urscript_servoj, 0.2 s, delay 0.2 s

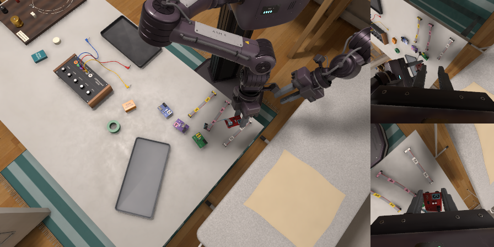R joints 123 48 -121 127 -73 -5 74, 448 -207 169, 31 -9 -95, 95 3 31, 39. L joints 106 34 -99 112 -45 20 -37, 425 -68 236, -5 -62 -78, 57 63 -53, 26. Torso joints 685. Camera 697 -485 1022, -31 9 -95, 24 97 1
servoj([2.1467, 0.8343, -2.1172, 2.2179, -1.2721, -0.0914, 1.2993]) # right
rq_move(165) # right
servoj([1.8467, 0.5957, -1.7353, 1.9486, -0.7932, 0.3515, -0.6541]) # left
rq_move(196) # left
set_torso([0.685])

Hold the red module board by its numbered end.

servoj([2.1404, 0.7063, -2.0952, 2.1780, -1.2525, 0.0231, 0.9169]) # right
rq_move(255) # right
servoj([1.6865, 0.5939, -1.6412, 1.7741, -0.8087, 0.4958, -0.2213]) # left
